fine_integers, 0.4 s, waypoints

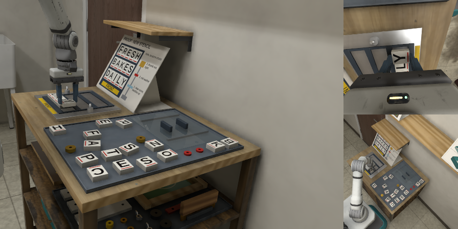R 468 331 56, 0 0 -100, -100 3 0, 47. Base. Camera 72 -747 434, 61 71 -35, 78 -62 9
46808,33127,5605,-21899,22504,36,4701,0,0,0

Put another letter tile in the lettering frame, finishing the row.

46827,33206,5261,-21906,22473,35,3901,2,0,0
